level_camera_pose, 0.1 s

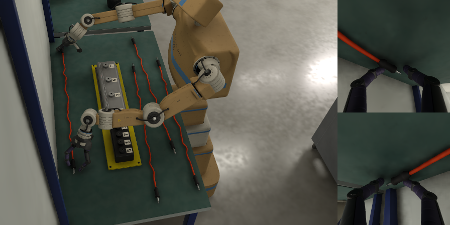R -465 1485 1691, -49 80 34, -61 -3 -79, 42, tips 0 -30 146, 0 29 146. L -279 1484 916, -26 82 -52, 92 4 -40, 41, tips 0 29 146, 0 -28 146. Base. Camera 1501, 7 76 64, 100 -9 0
R384871673451580534439497421042t500500500i500500500 L430871479474582448592504460041t500500500i500500500 B500500500

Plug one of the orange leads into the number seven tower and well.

R388872673457582538430496428031t500505500i500491498 L435871481481583447595503470031t500494499i500508499
